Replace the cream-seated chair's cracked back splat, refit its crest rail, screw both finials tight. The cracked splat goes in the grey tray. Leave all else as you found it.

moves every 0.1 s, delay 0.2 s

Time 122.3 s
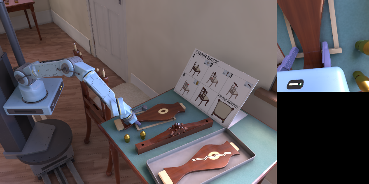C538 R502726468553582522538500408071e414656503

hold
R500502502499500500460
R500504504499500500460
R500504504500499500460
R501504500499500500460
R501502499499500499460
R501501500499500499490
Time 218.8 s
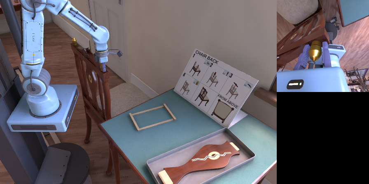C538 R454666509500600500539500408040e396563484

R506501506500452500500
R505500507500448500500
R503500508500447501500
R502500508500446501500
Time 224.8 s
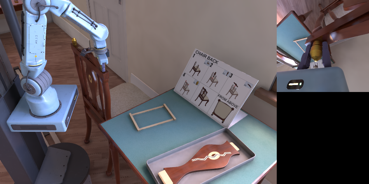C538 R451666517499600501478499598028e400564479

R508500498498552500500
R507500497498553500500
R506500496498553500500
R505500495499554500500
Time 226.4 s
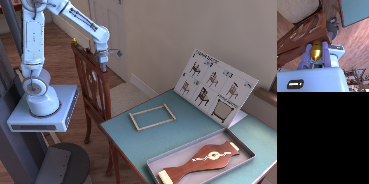C538 R454667511499600500537501407028e397563484

R501500498499500499516
R502500496499497499500
R503500497500485500500
R505500501500472501500
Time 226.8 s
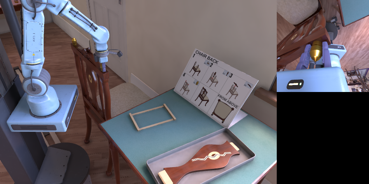C538 R454667510500600500537500407042e396563484

R506500504500460500500
R506500506500452500500e509502496
R504500507500448500500
R504501508501447501500
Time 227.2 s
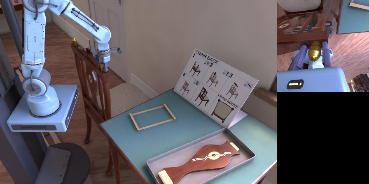C538 R456666511500600500581500441044e399564483

R502500509501446501500
R500500509500446501500
R497500509500446500500
R496500509501446500500
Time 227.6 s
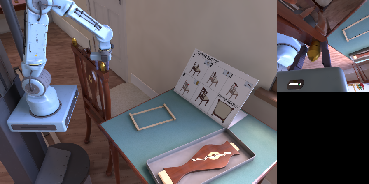C538 R457667515500600500598500519044e402565482

R495500507501446500500
R494500506500446501500
R492500504500447501500e501501494
R491500503500448500500e499500493
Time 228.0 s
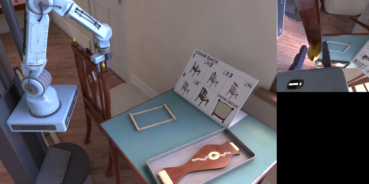C538 R455667518500600500561500579044e402565482

R491500501500449500500
R492500500501449500500
R492500497501448501500
R492500495500449501500
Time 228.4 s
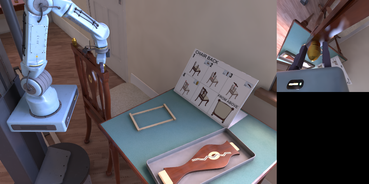C538 R451667519500600500477500597044e401564479

R493500495500450500500
R494500494501451500500
R495500493501451500500e497500491
R498500492500451500500
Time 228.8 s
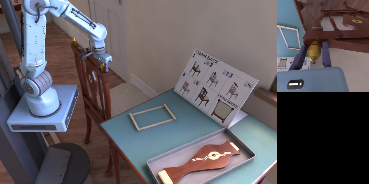C538 R448667516500600500416500554044e399564477

R499500491500451501500
R500500492500450501500
R502500492501449501500
R503500492501446500500e509505479
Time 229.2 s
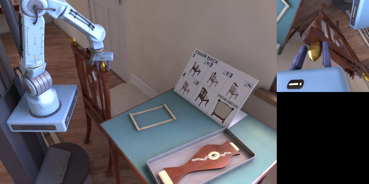C538 R447667513500600500400500492044e399564473

R505500492501445500500
R507500493501444501500
R509500496500443501500
R509501497500444500500
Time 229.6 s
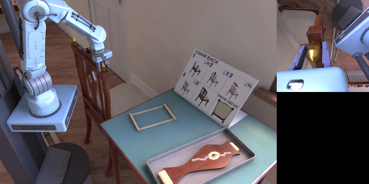C538 R449666510500600500438500421044e403566465

R509501499501444500500
R510500501501445501500
R507500504500453501500
R504500505500464500500
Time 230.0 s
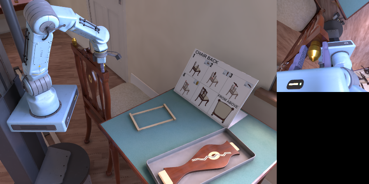C538 R454667509500600500529500404044e416575449

R502500503500480500500
hold
R500500501500499500500
hold
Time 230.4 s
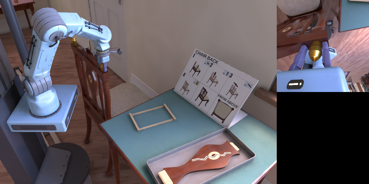C538 R455667510500600500560500420044e420578447

R500500500500500500460
R499500501500500500460
R498499502500500500460
R498499501500500500465
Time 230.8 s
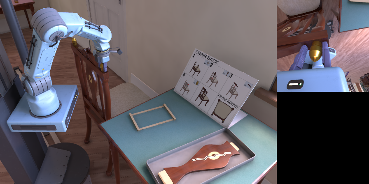C538 R455667510500600500560500420034e421578447

R499499500500503500500
R498499499500515500500
R496499498500529500500
R494500498500543500500
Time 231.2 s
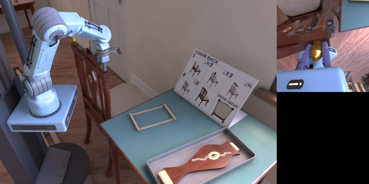C538 R454667511500600500556500417028e420578447

R493500499500552500500
R492500500499557500500
R492500502499558499500
R493500503499557499500
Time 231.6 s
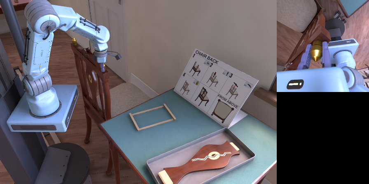C538 R452667510499600501481501402028e411570456

R493500505499558500500
R495500506499557500500
R496500506498556500500
R498499507499553500500
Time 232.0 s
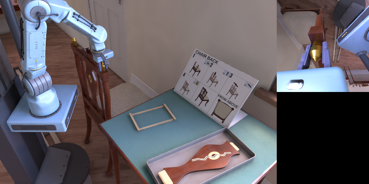C538 R449667512500600501413501451028e402565468

R499499507499553500500
R500499507499551500500
R502499507499550500500
R503499506499550500500
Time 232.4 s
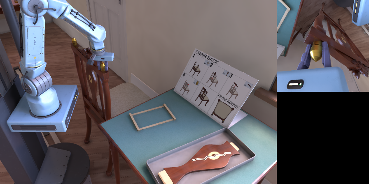C538 R449667515500600500404500528028e399564475

R504499505500550500500
R505499505499551499500
R506499503499551499500
R506499502499552499500
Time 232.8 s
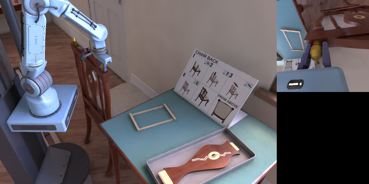C538 R450667517500600500450500587028e400564478

R507499501499552500500
R507499500499552500500
R506499498499552500500
R506499497498552500500
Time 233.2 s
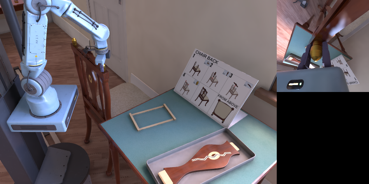C538 R453667517500600501526499597028e401564481

R505500496498552500500e502501501
R504499495499553500500e501500501
R503499494499554500500e499499502
R502499493499555500500
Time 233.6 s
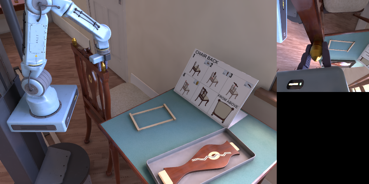C538 R455667516500600501587500549028e401564482

R500499493499554500500
R499499494499553500500
R497499494499553500500
R496499495499552500500
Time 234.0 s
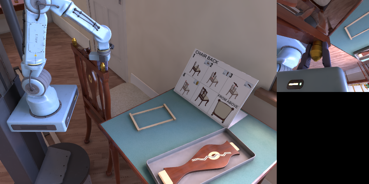C538 R456667513500600500598500479028e400564483

R495499495499550500500
R496499497500536500500
R497500499500521500500
R498500500500514500500
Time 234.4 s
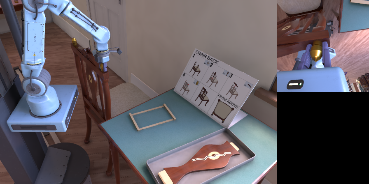C538 R454667511500600500555500416028e397564484

R498500500500513500500
R498500500500512500500
R498500500500512500500e496500505
R498500500500509500500
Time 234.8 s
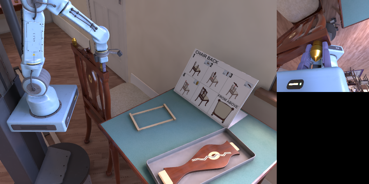C538 R454667511500600500538500407028e397563484

hold
hold
R500500498500501500516
R500498496
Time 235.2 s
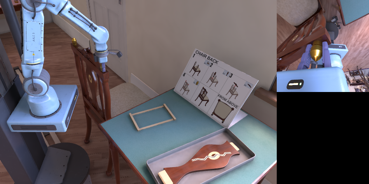C538 R453667510500600500531500405028e396563485

R501490495
R502479498
R508464502503498496500
R515455502506495492500
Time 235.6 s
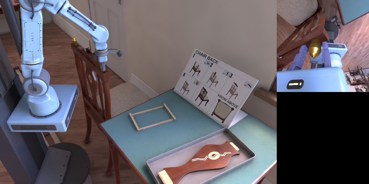C538 R454664509500600500530500405044e394563485

R520460490504488489500
R522471477499481486500
R521480468495477486500
R519484465493477486500
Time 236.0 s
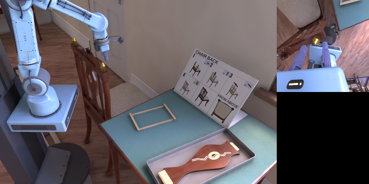C538 R462645505516599506547498412044e382561481

R521484464492480485500
R521481463492483484500
R517485467492484485500
R511490472491484489500
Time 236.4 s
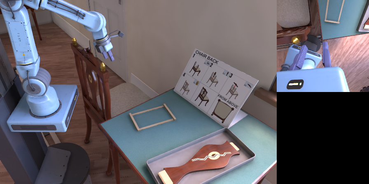C538 R469639491533594503567479429044e377561479

R505496484494490494500
R502499495
hold
hold
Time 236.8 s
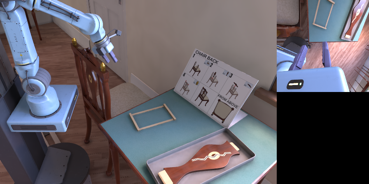C538 R474635481546589502575463445044e374561478

hold
hold
hold
hold
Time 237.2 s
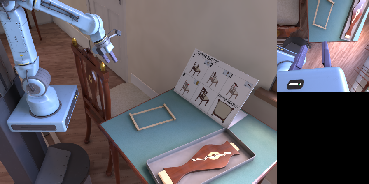C538 R474635481546589501574463444044e374561478

hold
hold
hold
hold
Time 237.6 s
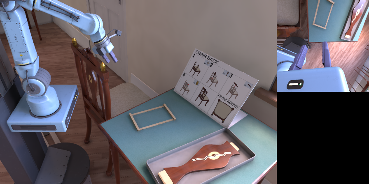C538 R474635481546589501574463444044e374561478

done
